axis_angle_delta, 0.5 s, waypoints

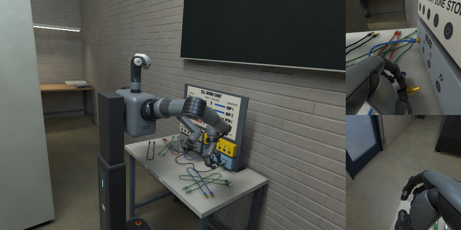R 291 -491 225, 19 -48 -86, -98 -4 -20, 8, tips 17 29 108, 25 63 109, 6 44 75, -13 40 67. L 573 41 37, 51 7 -86, 25 -96 8, 1, tips 19 -32 107, 25 -55 109, 6 -45 63, -14 -44 56. Base. Camera -542 -1182 807, 58 77 -27, 81 -59 6

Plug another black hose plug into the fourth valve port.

right position: 0.0 0.0 0.0; rotation: -0.59 -0.18 0.79 0.4; gripper: 1.0; thumb: 0.0 -0.1 0.0; index: 0.0 0.1 0.0; middle: 0.0 0.0 -0.1; ring: 0.0 0.0 0.0
left position: 3.1 0.2 -0.4; gripper: 0.0; thumb: 0.4 -0.9 -0.4; index: -0.1 0.9 -0.6; middle: 0.0 0.0 0.1; ring: 0.0 0.0 0.0
base: 0.0 0.0 0.0
